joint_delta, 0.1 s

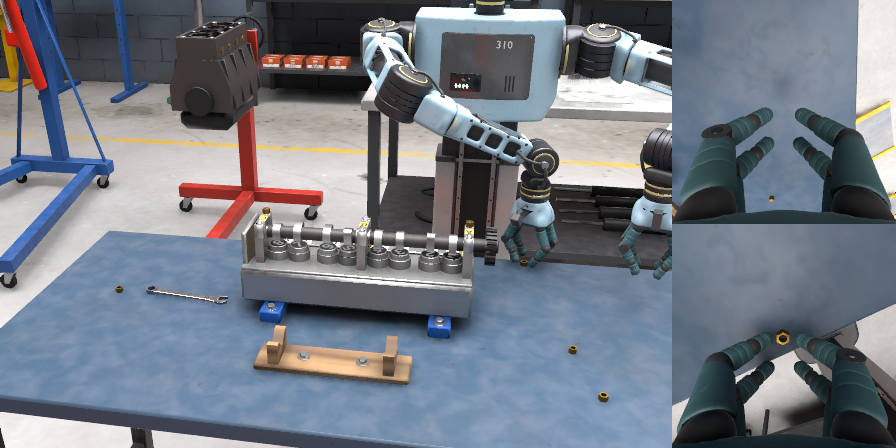R joints 83 -11 -116 88 83 -65 -140, 298 119 815, -1 0 -100, -46 -89 0, 22, tips 19 -19 131, 19 19 131, -19 19 131, -19 -19 131. L joints 72 64 -83 100 -100 82 113, 475 315 900, 1 -1 -100, 23 97 0, 22, tips 19 19 131, 19 -19 131, -19 -19 131, -19 18 131. Torso joints 722. Base. Camera 1728 -16 1516, -89 -18 -41, -19 98 -1

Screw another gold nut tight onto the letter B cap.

R498500499499499501499490t500505500i500495500m500495500r500505500 L500500500500500500500499t500500500i500500500m500500500r500500500 B500500500
